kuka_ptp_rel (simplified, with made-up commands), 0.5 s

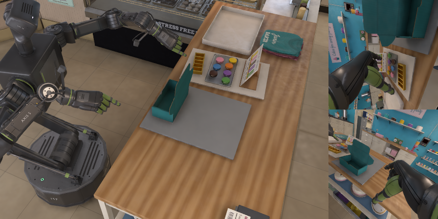R joints 130 78 -94 131 81 -63 65, 424 -225 230, 33 34 -88, 94 0 35, 72, tips 15 -12 123, 15 106 124, 6 43 74, -10 40 66, -21 39 60. L joints 90 39 -64 87 51 -76 -14, 648 241 180, 46 50 -73, -74 67 0, 72, tips 15 12 123, 15 -106 124, 6 -43 74, -10 -40 66, -21 -39 60. Torso joints 239. Base. Camera 762 -987 1114, -9 66 -75, 99 15 1

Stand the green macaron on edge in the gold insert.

R: PTP_REL {A1 -0.08, A2 0.55, A3 -0.04, A4 -0.08, A5 0.21, A6 0.23, A7 -0.57}
R: GRIP(71.4)
L: PTP_REL {A1 0.16, A2 -0.36, A3 -0.13, A4 -0.03, A5 -0.18, A6 -0.26, A7 0.19}
L: GRIP(71.4)
SET_base({forward 59.4, left 124.4, turn_left -8.70})
